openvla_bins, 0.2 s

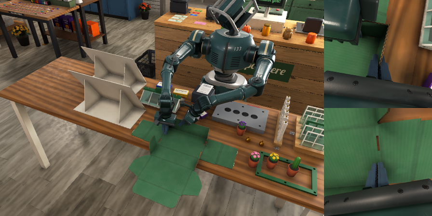R 17 131 1349, 0 78 62, -95 -19 24, 3. L 105 87 1359, -51 53 67, 37 -57 73, 4. Base. Camera 960, 0 -79 -62

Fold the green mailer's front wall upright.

128 128 128 128 128 128 12 128 128 128 128 128 128 0 128 128 128
